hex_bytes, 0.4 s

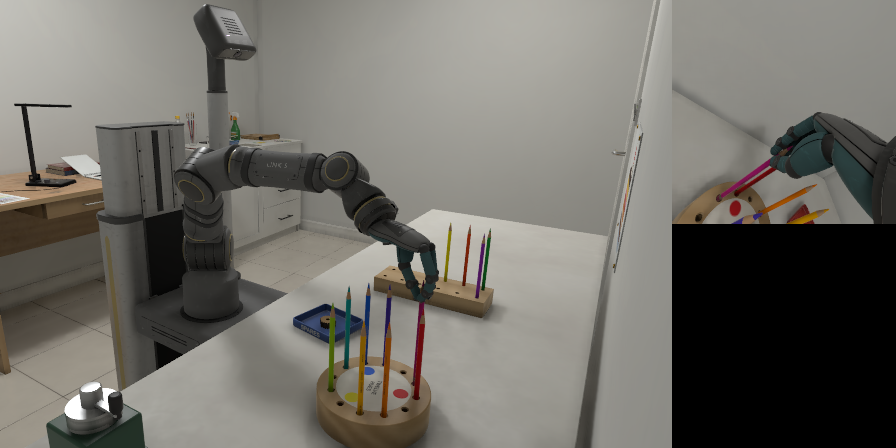R 129 283 630, 20 95 -23, 60 -31 -74, 0, tips 13 33 104, 20 44 105, 5 47 105. Base. Camera 1252, 1 28 96, 100 -3 0

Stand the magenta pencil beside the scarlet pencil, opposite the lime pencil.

7F07DF858800800800FFC800800800800800800800800800800800800
